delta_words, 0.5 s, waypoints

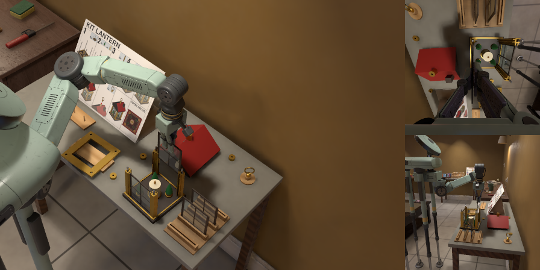R 1 1271 1054, 0 100 0, -70 0 -72, 2. Base. Camera 1504, 6 75 65, 100 -8 0

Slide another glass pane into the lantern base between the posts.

R right 1 down 84 near 1 tipaway 0 close 2 B500500500
